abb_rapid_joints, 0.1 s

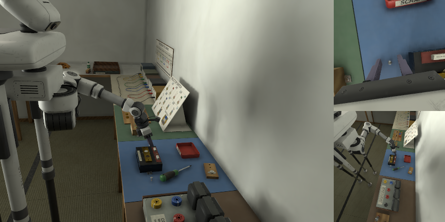R joints -101 97 108 119 104 52 -33, 618 307 27, 35 6 -93, 18 -98 1, 44. Torso joints 660. Base. Camera 491 -907 709, 16 92 -37, 99 -14 7
MoveAbsJ [-101.1,97.3,107.9,118.7,103.6,52.5,-32.7], vmax, fine, tool0;
g_MoveTo 43.7;
Set_torso [659.7];
Set_base [0.0,0.0,0.0];

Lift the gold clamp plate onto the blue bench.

MoveAbsJ [-101.3,97.6,107.6,118.8,103.2,52.6,-32.6], vmax, fine, tool0;
Set_base [-0.1,0.0,0.0];
